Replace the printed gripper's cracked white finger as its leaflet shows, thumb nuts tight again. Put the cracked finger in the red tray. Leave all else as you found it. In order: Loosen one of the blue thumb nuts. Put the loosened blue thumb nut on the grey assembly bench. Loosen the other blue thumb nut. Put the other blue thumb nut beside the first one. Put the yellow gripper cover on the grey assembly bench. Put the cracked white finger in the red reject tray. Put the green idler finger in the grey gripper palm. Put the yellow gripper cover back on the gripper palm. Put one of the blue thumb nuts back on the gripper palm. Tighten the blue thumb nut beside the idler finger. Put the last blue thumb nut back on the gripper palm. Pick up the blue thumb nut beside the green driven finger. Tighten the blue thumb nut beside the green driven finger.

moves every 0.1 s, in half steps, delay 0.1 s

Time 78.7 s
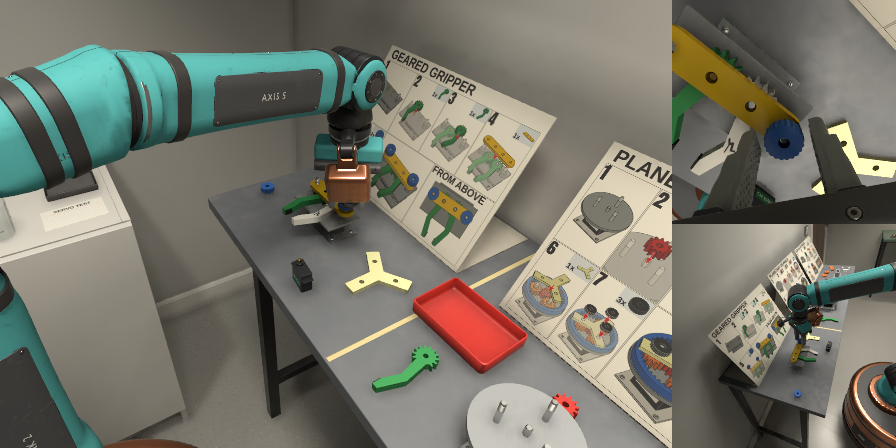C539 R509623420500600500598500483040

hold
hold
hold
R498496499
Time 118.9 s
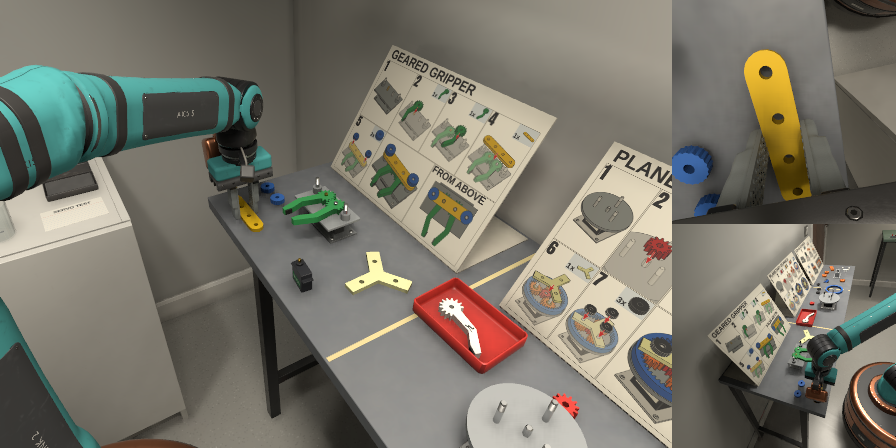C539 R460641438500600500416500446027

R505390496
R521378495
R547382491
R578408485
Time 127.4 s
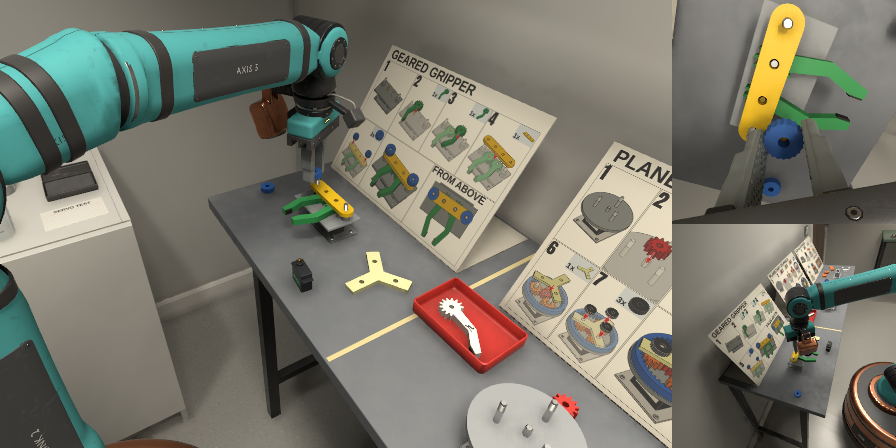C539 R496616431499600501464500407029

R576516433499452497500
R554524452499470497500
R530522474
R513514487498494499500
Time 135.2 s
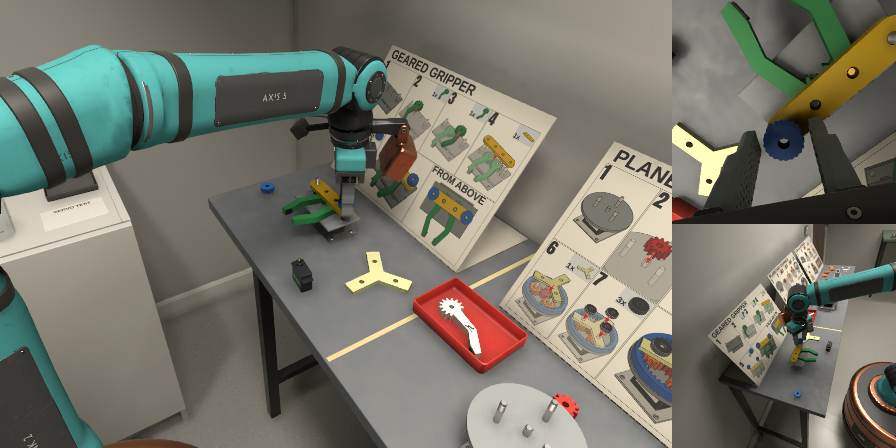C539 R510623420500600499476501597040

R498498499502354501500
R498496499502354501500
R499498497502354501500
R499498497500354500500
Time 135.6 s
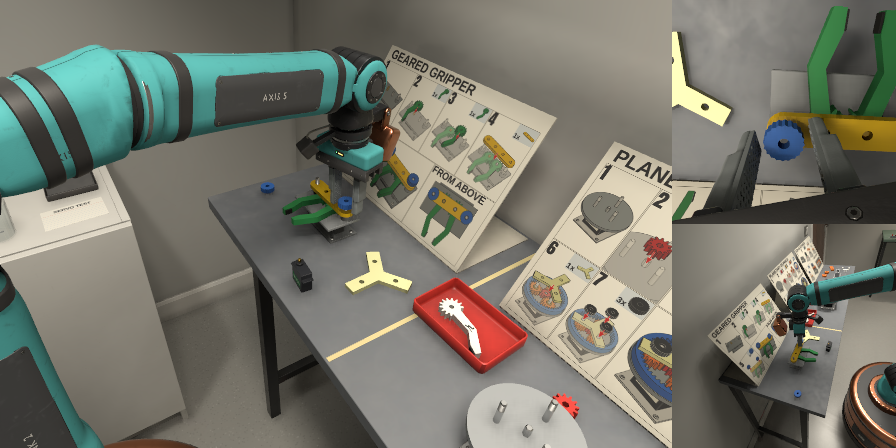C539 R510623420500600500413500549040

R499498497500354500500
R498498499500354500500
R498498499500354500500
R498498499500354500500
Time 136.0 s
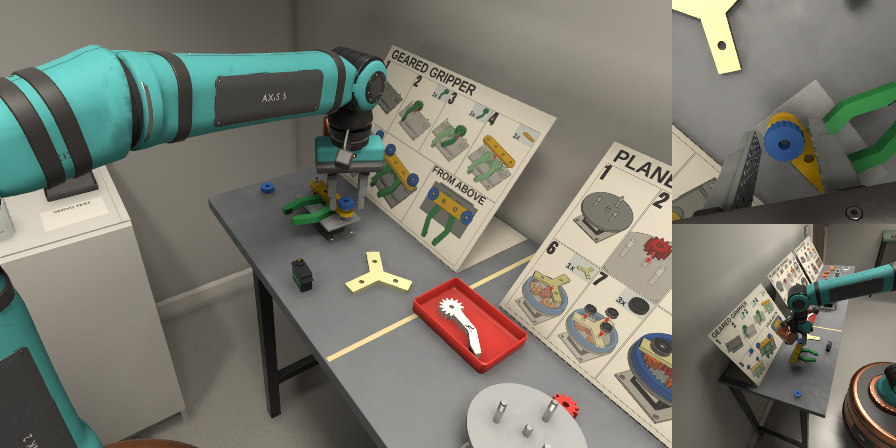C539 R510623420500600500402500479040

R498498499500354500500
R500498500500354500500
R501498498500354500500
R501498498499354502500
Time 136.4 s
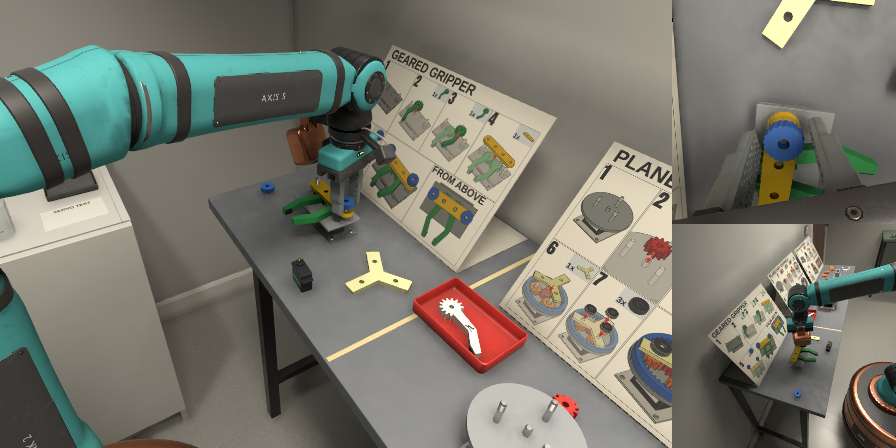C539 R510623420501600500458500409040

R499496497499354502500
R498498499500354500500
R498498499500364500500
R498498499500404500500
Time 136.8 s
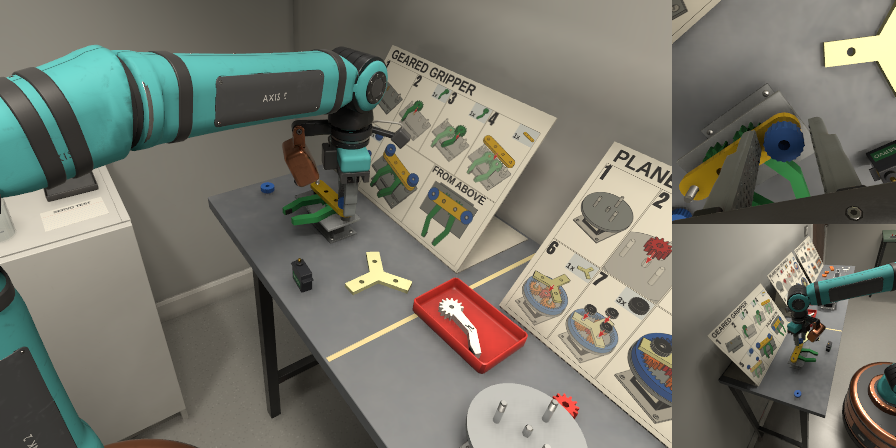C539 R510623420500600500537500407040

R498498499500448500500
hold
hold
hold
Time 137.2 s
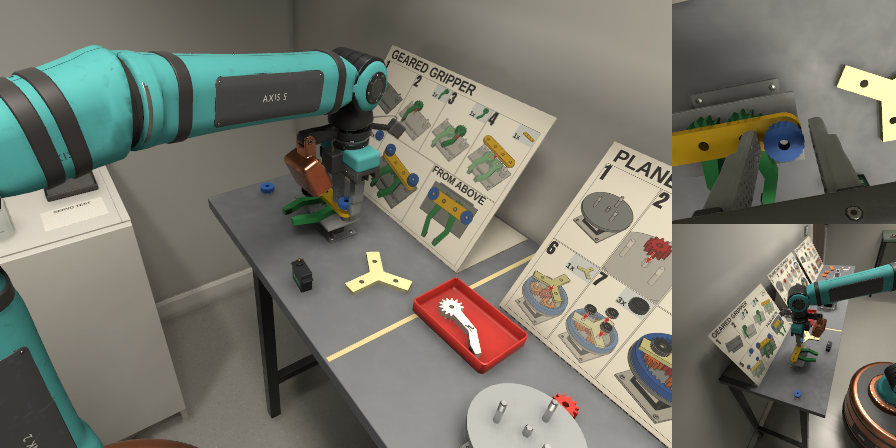C539 R510623420500600500557500418040

R499496497500500500484
hold
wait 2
R499498497500500500494
R499498497500528500500
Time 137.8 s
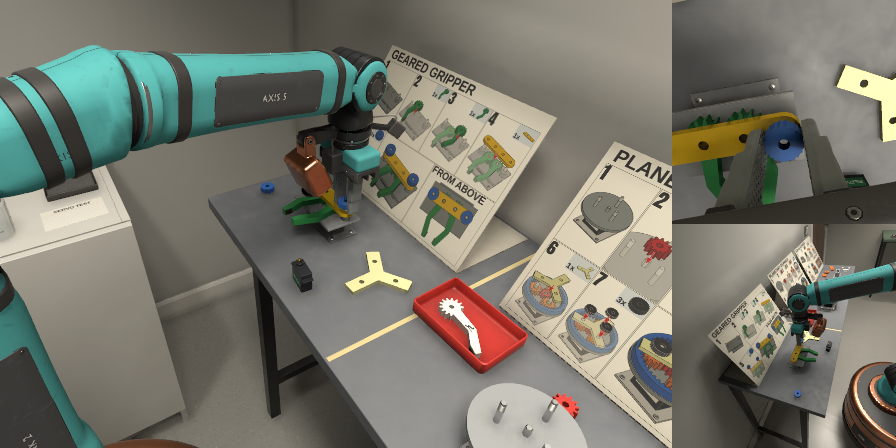C539 R510623420500600500557500418029

R498496499500572500500
R498496499500614500500
R498498499500638500500
R499498497500644500500
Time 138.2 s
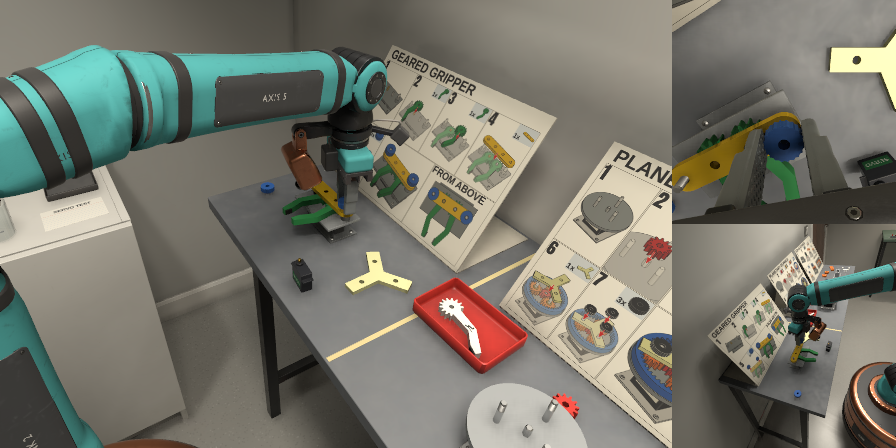C539 R510623420500600500511500401029

R499498497500646500500
R499498497500646500500
R499498497500646500500
R498498499500646500500
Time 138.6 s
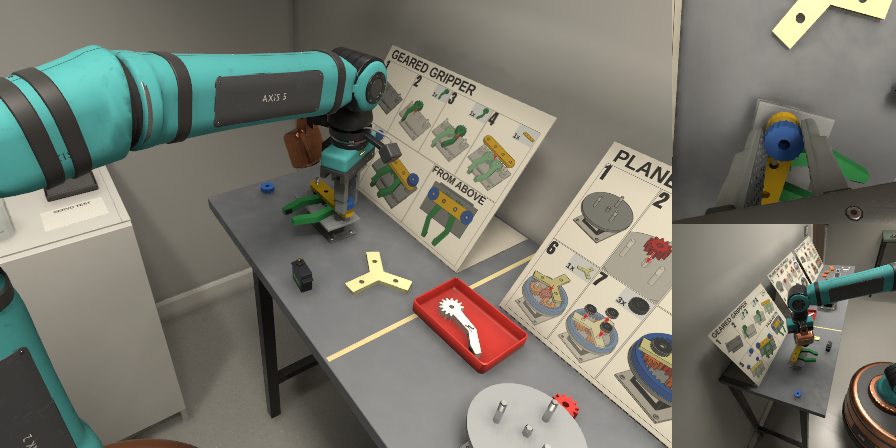C539 R510623420500600500443500418029

R498498499500646500500
R498498499500646500500
R498498499500646500500
R498498499500646500500
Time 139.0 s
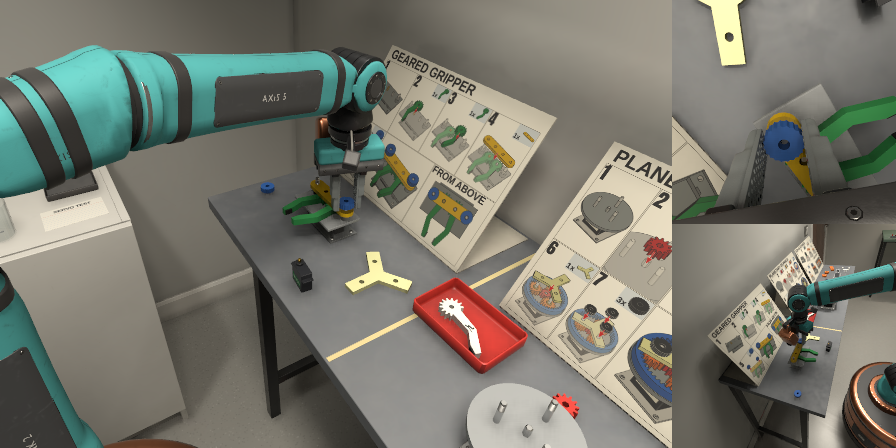C539 R509624420500600500400500496029

R499498497500646500500
R499498497500646500500
R499498497500646500500
R500498500500648500500
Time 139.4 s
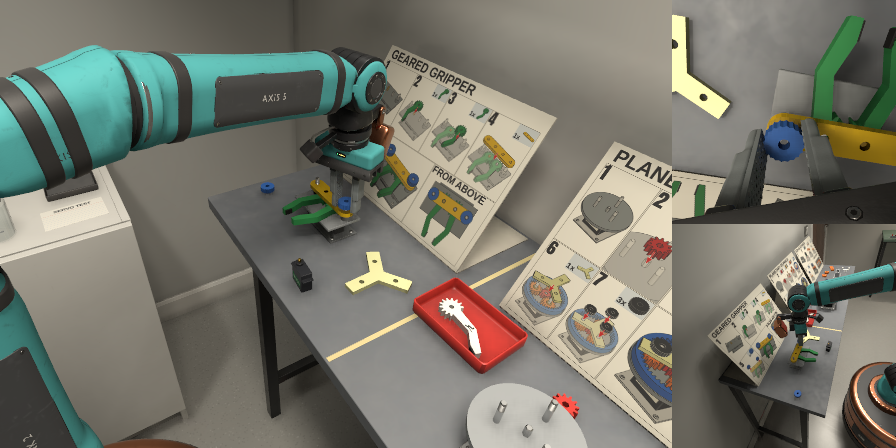C539 R509624420500600500422500563029

R500498500500648500500
R500498500500646500500
R501498498500646500500
R499498497500646500500
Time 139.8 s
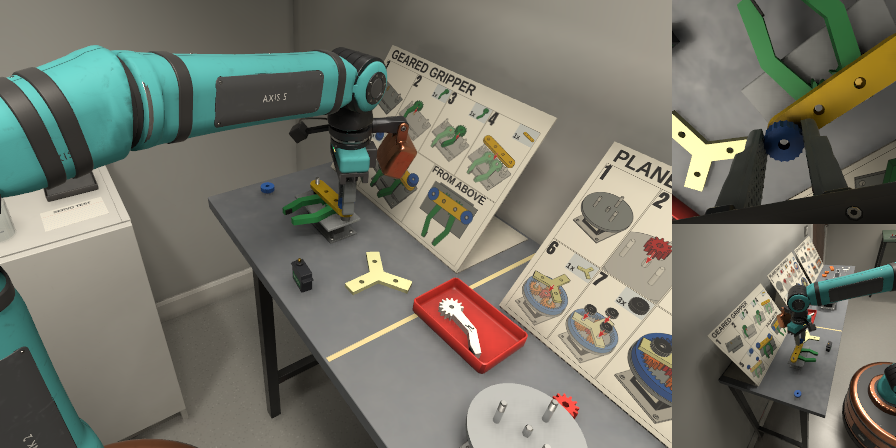C539 R509624420500600500494500600029

R499498497500646500500
R499498497500646500500
R499498497500646500500
R499498497500646500500
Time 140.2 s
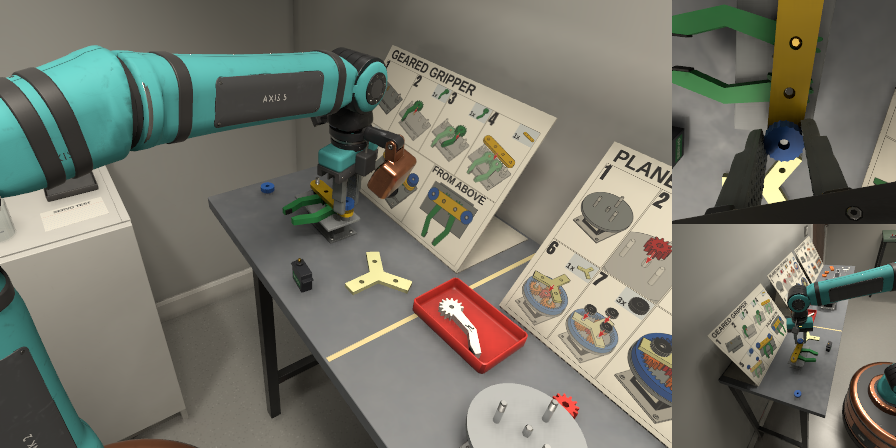C539 R509624420500600500576500565029

R499498497500646500500
R499498497500646500500
R499498497500646500500
R499498497500618500500
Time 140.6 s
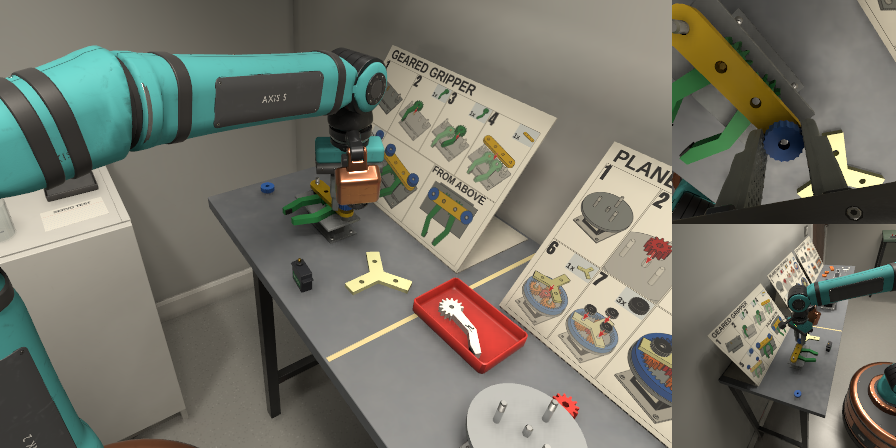C539 R509624420500600500600500499029

R499498497500574500500
hold
hold
hold
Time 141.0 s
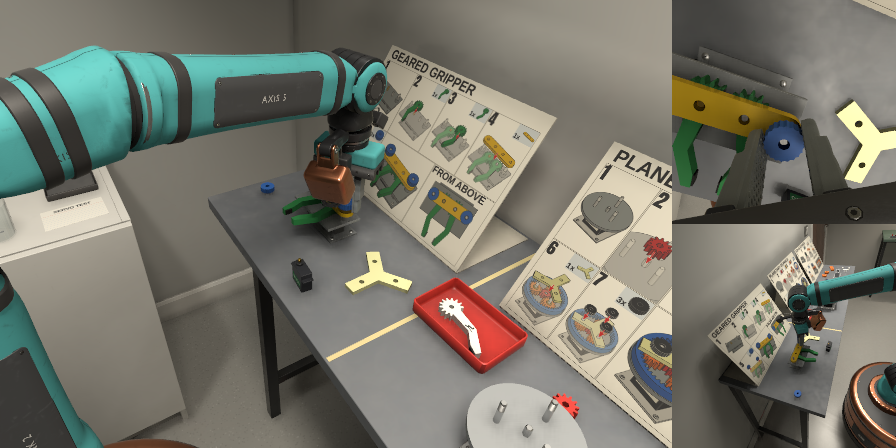C539 R509624420500600501591500458029

hold
R499498497500500500511
hold
hold
hold
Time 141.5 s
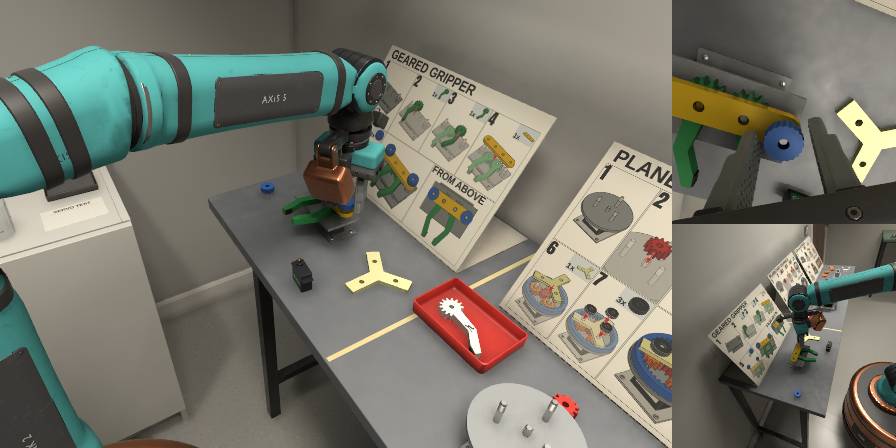C539 R510624420500600501590500457040

R500496500498490499500
R498496499500450500500
R498496499500406500500
R498498499500372500500
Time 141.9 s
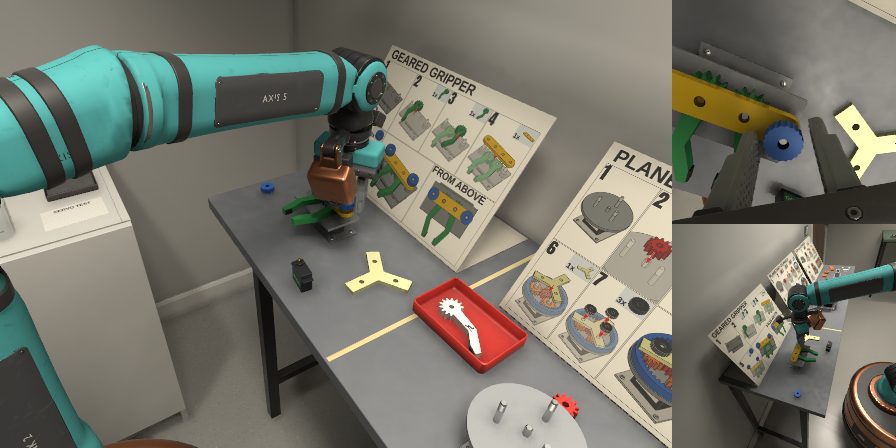C539 R510624420500600500597500477040

R498498499500358500500
R498498499500354500500
R498496499500354500500
R499496497501354498500
